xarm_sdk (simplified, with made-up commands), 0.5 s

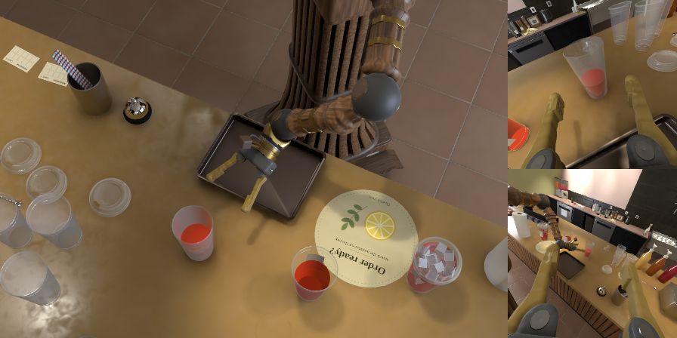R 395 -120 508, 28 95 -15, 96 -29 -1, 100. L 519 461 144, 86 39 -34, 42 -91 -1, 100. Camera 655 1018 1468, -15 -40 -90, -93 37 -1
right.set_servo_cartesian([394.6, -120.1, 508.4, -177.3, -81.2, 70.6])
right.set_gripper_position(850)
left.set_servo_cartesian([518.7, 461.1, 143.6, -179.0, -70.2, 23.6])
left.set_gripper_position(850)

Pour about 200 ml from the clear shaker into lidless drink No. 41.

right.set_servo_cartesian([394.4, -120.2, 508.4, -177.2, -81.2, 70.5])
left.set_servo_cartesian([520.6, 468.4, 128.4, -179.6, -70.0, 24.4])
